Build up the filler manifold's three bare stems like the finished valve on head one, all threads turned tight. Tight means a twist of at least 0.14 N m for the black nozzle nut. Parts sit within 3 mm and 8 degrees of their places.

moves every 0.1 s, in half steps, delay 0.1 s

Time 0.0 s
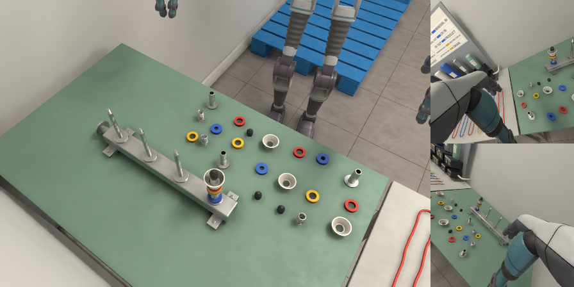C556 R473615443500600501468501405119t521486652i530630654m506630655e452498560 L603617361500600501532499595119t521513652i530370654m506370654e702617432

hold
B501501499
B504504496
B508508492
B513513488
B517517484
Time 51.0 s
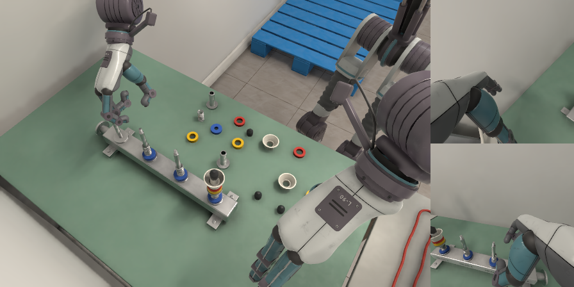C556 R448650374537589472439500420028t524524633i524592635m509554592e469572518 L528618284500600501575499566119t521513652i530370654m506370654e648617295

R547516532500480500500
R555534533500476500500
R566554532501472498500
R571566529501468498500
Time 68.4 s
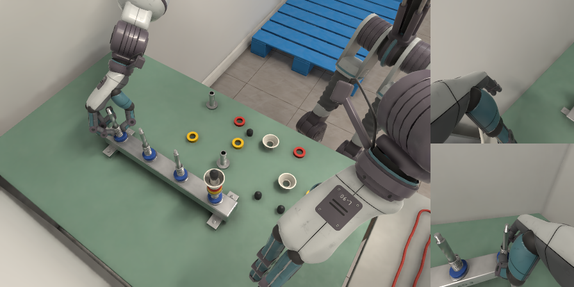C556 R428678377521588458410500456007t524538633i527574635m509556578e470589515 L528617284500600501575499566119t521513652i530370654m506370654e648618295

Rt500499500i500501500
Rt500499500i500501500
Rt500497500i499503500
Rt500493500i499509500m500499504
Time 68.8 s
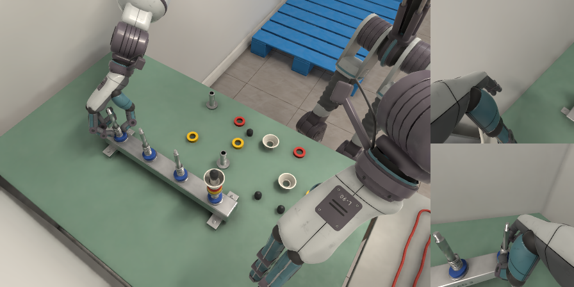C556 R428678377521588458410500456009t524537634i527575635m509556578e470589515 L528618284500600501575499566119t521513652i530370654m506370654e648618295

Rt500492501i499509500m500499507
Rt500496500m500500507
Rt500500499m500500508
R498498506t500502499m500500507
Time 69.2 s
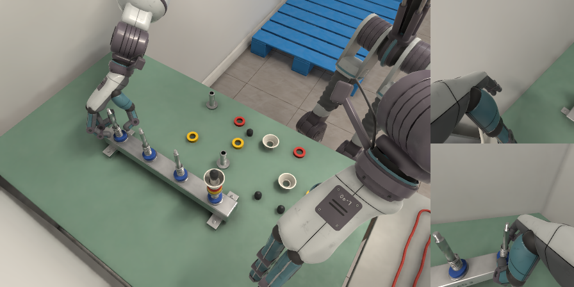C556 R428678377521588458410500456021t524529634i525585635m509556585e470590515 L528617284500600501575499566119t521513652i530370654m506370654e648618295

R494492521m500499506
R495488538500498500500
R503486555500492500500
R519486564500484500500
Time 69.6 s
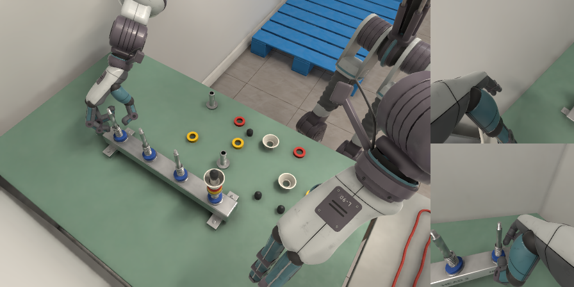C556 R427677381521588458411500455019t524531633i525585635m508555592e471588519 L528618284500600501575499566119t521513652i530370654m506370654e648618295

R537490567500474500500e515456556
R553496561500466500500
R556500552501462498500
R560506543501462498500
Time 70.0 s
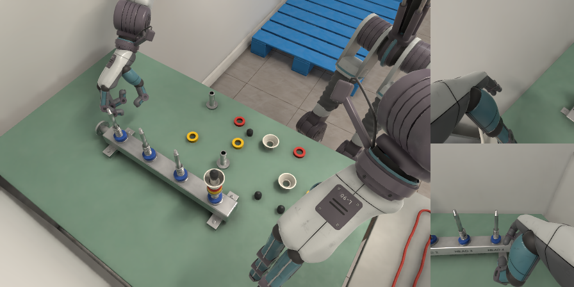C556 R436675397528589464422500438019t524531633i525585635m508554593e474580530 L528617284500600501575499566119t521513652i530370654m506370654e648617295

R560506536501462498500
R563506533501462498500
R564506529499462498500
R567506528501462498500
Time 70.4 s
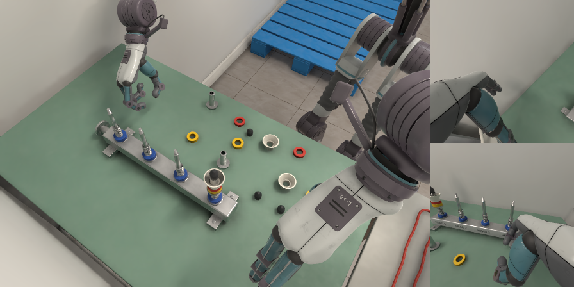C556 R449676405537589473441500419019t524531633i525585635m508554593e477578537 L528618284500600501575499566119t521513652i530370654m506370654e648618295

R567508526501460498500
R567510526501460498500
R571510527501462498500e506506508
R575510528501462498500e504502507
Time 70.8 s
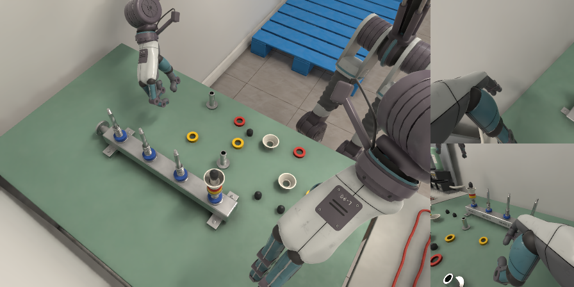C556 R462678411543589483463500407019t524531633i525585635m508554593e480581541 L528617284500600501575499566119t521513652i530370654m506370654e648617295

R579510529501462498500e505506506
R579514529501466498500e506506508
R562506522501478498500
R543506517501490498500
